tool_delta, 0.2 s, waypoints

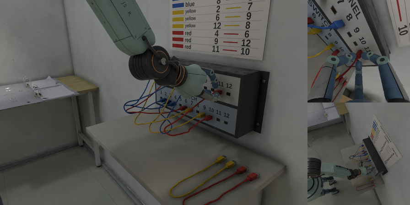R 170 197 647, 73 43 53, 69 -44 -57, 16, tips 0 -16 146, 14 8 147, -14 8 147. Base. Camera 414, -1 34 94, 100 3 0

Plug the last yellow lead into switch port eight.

R500500488500500500497t500502500i497498500m502499500 B500500500
